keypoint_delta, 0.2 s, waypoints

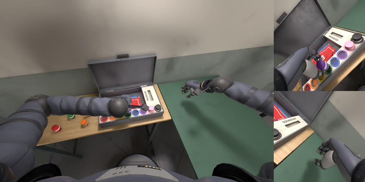R 318 528 386, 0 100 0, -36 0 93, 20, tips 15 29 124, 21 65 125, 4 64 125, -13 65 121, -28 66 109. L -51 530 287, 0 100 0, -3 0 -100, 27, tips 15 -24 125, 24 -67 125, 7 -66 126, -10 -43 56, -22 -42 51. Base. Head 0 52. Camera 675, 0 79 62, 100 0 0

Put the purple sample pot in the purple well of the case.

R500499500501501496498501504t500500500i500500500m500501500r500500500l500500500 L551504509499501514500501485t501487497i499506498m500507498r500500500l500500500 B500500500 E499500
